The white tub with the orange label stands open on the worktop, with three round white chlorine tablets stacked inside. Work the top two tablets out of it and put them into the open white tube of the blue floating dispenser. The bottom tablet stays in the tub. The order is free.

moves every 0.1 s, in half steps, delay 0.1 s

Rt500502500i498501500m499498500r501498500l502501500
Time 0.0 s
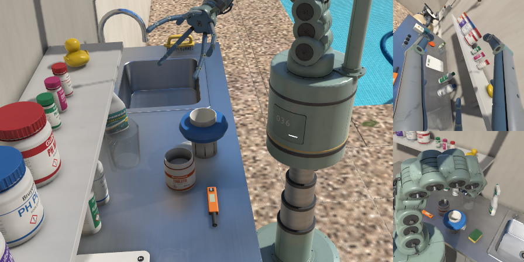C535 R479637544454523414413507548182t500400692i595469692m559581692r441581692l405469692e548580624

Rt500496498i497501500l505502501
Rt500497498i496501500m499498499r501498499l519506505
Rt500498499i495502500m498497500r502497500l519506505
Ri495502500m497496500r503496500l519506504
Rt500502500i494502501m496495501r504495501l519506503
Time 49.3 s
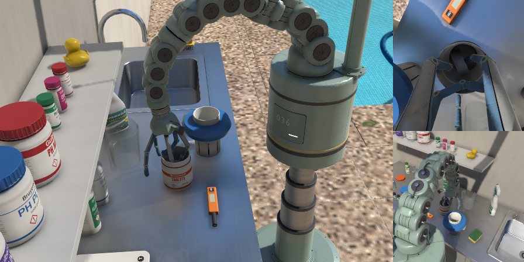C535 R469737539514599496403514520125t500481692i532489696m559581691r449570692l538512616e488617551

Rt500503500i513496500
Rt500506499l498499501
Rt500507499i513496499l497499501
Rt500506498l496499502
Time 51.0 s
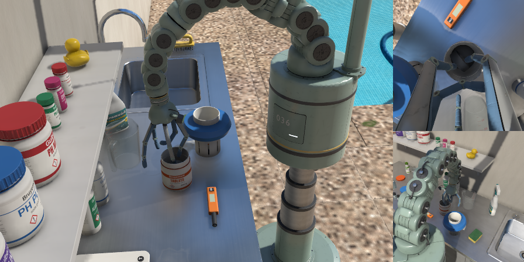C535 R469726540513599490403514520123t500484692i536488696m559581691r449570692l537512616e490606556

R498466500i503499497
hold
hold
R500500500
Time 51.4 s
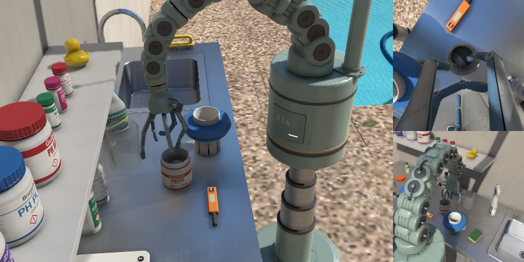C535 R468720539513599489403515519123t500484692i539487692m559581691r449570692l537512616e491602557

hold
Ri518494501
hold
Ri518494500
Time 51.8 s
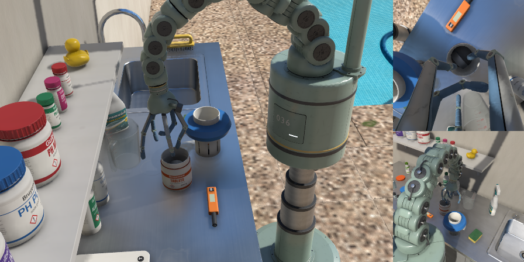C535 R468720539513599489403515519123t500484692i553483693m559581691r449570692l537512616e491602557

Ri517494499
Ri514495499
Ri510497500
Ri507498500
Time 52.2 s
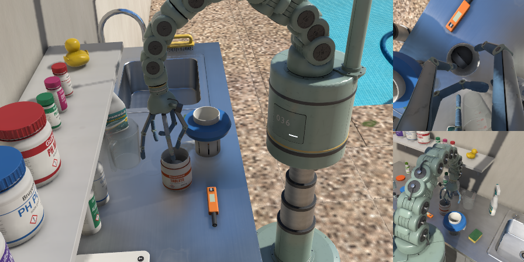C535 R468720539513599489403515519123t500484692i570477692m559581691r449570692l537512616e491602557

Ri506498501
Ri506498500
Ri506498500
Ri506498500
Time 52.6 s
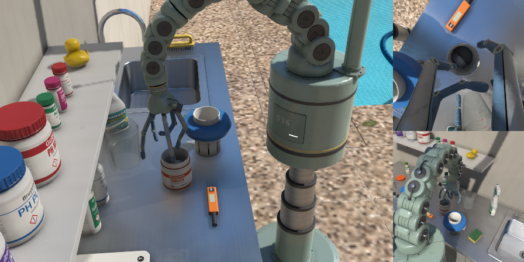C535 R468720539513599489403515519123t500484692i578475693m559581691r449570692l537512616e491602557

Ri505498500
Ri505498500
Ri506498500
Ri506498499
Ri506498499
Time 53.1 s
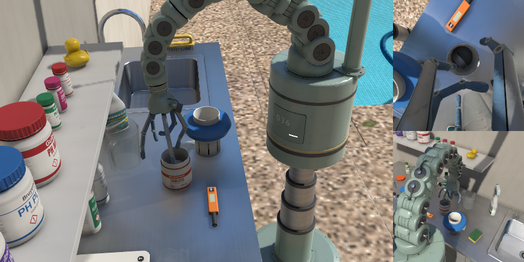C535 R468720539513599489403515519123t500484692i588471693m559581691r449570692l537512616e491602557

R499500498i506498499
hold
hold
hold
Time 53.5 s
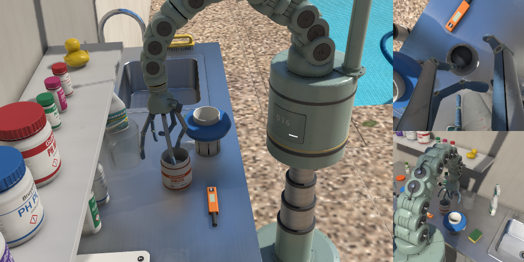C535 R468720539513599489403515519123t500484692i595469692m559581691r449570692l537512616e491603557

R496508501507500496500
R491518502514500493500
R495532503517500492500
R497538503517500492500
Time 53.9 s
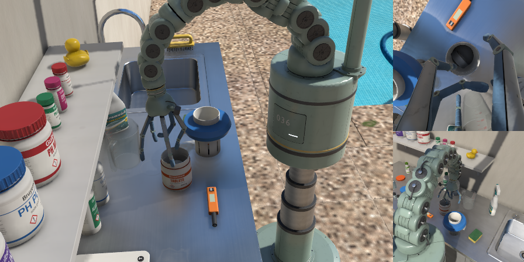C535 R467722540516599495404517520123t500484692i595469692m559581691r449570692l537512616e489608552

R500542506514500493500
R499542504510500494500
R499534504
R500528502
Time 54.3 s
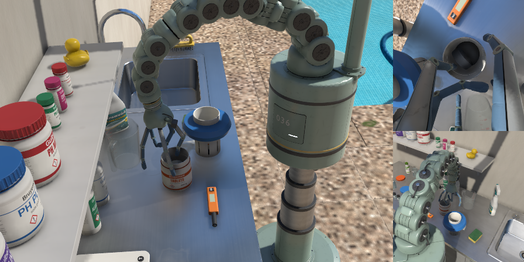C535 R467730541521598504404519522123t500484692i595469692m559581691r449570692l537512616e486615549

R499516498
R499506496498500501500
R498502491493500502500
R498500485489500503500
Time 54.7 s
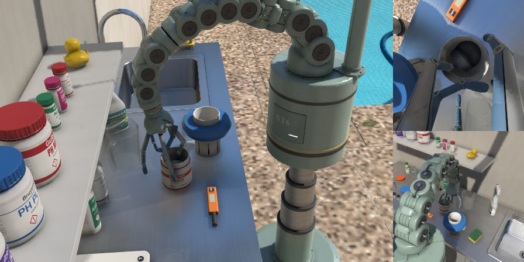C535 R468734541521598504404520522123t500484692i595469692m559581691r449570692l537512616e485619549

R499498481486500505500t500501499
R501498480484500506500
R499500479480500505500
R498498477478500507500
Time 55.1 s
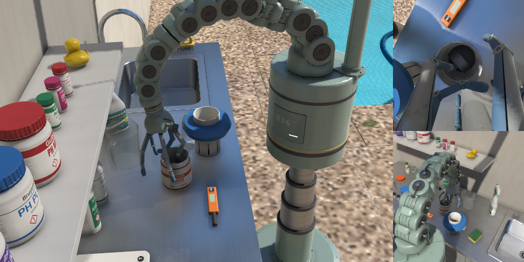C535 R467734537518598495404519520122t500485691i595469692m559581691r449570692l537512616e486617551

R500496475478500507500
R502492478480500507500
R499494487486500505500
R497496495
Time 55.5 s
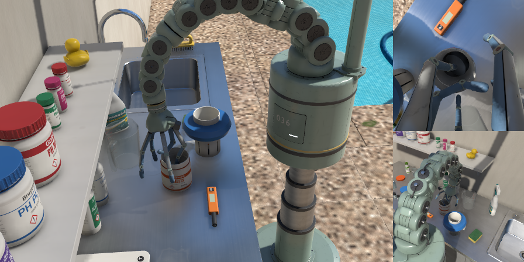C535 R467733530513597478403517517122t500485691i595469692m559581691r449570692l537512616e486615557

hold
hold
hold
R501484504500502502500
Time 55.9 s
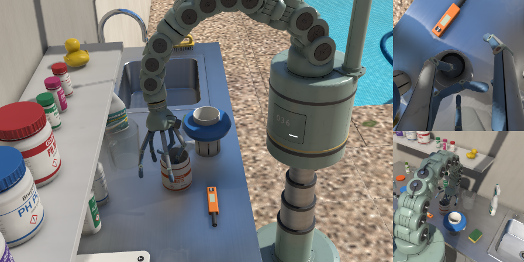C535 R466732530512596477403517517122t500485691i595469692m559581691r449570692l537512616e487615558

R502462507501502504500
R510444511502502507500
R514434510503502511500
R518424509504502517500
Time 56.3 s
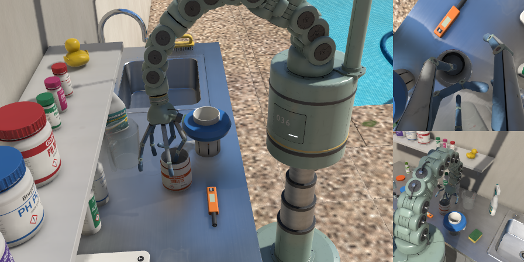C535 R467726531509597477403513518122t500485691i595469692m559581691r449570692l537512616e490607559

R523426506504504524500
R529434499505504528500
R530442495508504533500
R533448494510504535500
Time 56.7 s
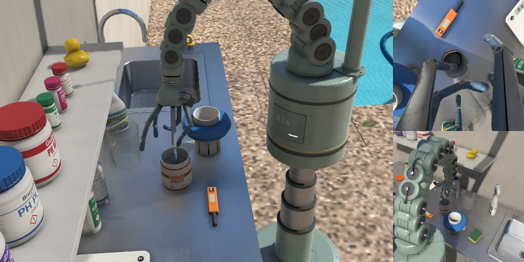C535 R471709532488597480403492521122t500485691i595469692m559581691r449570692l537512616e510586557

R533454494510504534500
R519472497507504520500
R504490499
hold
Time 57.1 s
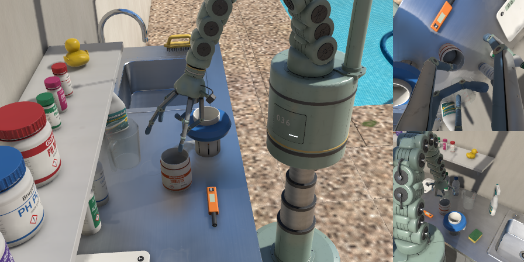C535 R475701532468594485407472523122t500485691i595469692m559581691r449570692l537512616e523581552

hold
hold
hold
R514482495495500511500t500478501i467511503m479471503r522470500l482494538
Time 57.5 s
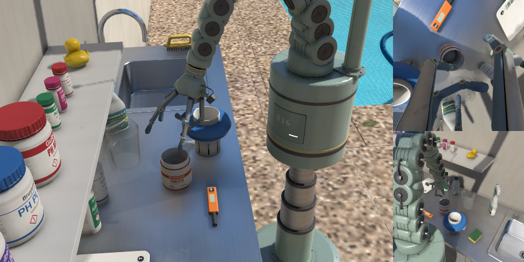C535 R475701532469594486407472523122t500485691i595469692m559581691r449570692l537512616e523581551

R530462487491500520500t500463501i458514500m473463500r518475500l420474574
R539452483487498526500t500461500i472509498m482476498r509487499l420474563
R533458484490498524500t500472499i498501497m499499497r495507499l434479527
R519476490494500515500t500480499i512496499m508511499r491512499l459487504
